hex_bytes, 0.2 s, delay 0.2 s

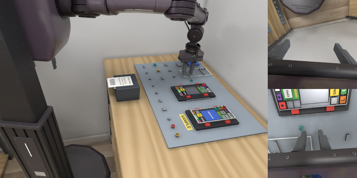R 291 520 852, 1 100 0, -98 1 -20, 28. L -481 538 917, 0 100 0, -100 0 9, 110. Base. Camera 588, 1 60 80, 100 -2 0

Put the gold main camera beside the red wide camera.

65C993830800800800BDE800800800800800800000800800800
